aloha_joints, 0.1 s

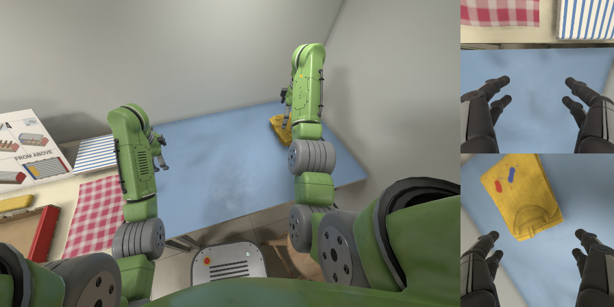R joints 13 22 67 30 122 142 -55, 618 -338 952, 13 -8 -99, -96 25 -14, 124, tips 19 -70 146, 18 70 147, -18 70 147, -18 -70 147. L joints 2 -21 79 66 118 149 -58, 506 218 896, 20 2 -98, 97 10 20, 90, tips 18 53 146, 18 -53 147, -18 -53 147, -18 53 147. Torso joints 627. Base. Head -8 56. Camera 104 -10 1462, 55 -8 -83, -14 -99 0
[0.038, -0.363, 1.384, 1.158, 2.062, 2.598, -1.006, 0.71, 0.018, 0.053, 0.146, 0.018, -0.053, 0.147, -0.018, -0.053, 0.147, -0.018, 0.053, 0.147, 0.234, 0.379, 1.169, 0.517, 2.125, 2.475, -0.966, 0.99, 0.019, -0.070, 0.146, 0.018, 0.070, 0.147, -0.018, 0.070, 0.147, -0.018, -0.070, 0.147, 0.627, 0.000, 0.000, 0.000, -0.140, 0.978]

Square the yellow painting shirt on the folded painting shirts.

[0.039, -0.363, 1.383, 1.159, 2.062, 2.598, -1.005, 0.71, 0.019, 0.054, 0.147, 0.018, -0.054, 0.146, -0.018, -0.053, 0.147, -0.018, 0.053, 0.147, 0.194, 0.281, 1.242, 0.584, 2.074, 2.533, -0.857, 1.00, 0.019, -0.072, 0.146, 0.018, 0.072, 0.147, -0.018, 0.073, 0.147, -0.018, -0.073, 0.147, 0.627, 0.000, 0.000, 0.000, -0.143, 0.978]
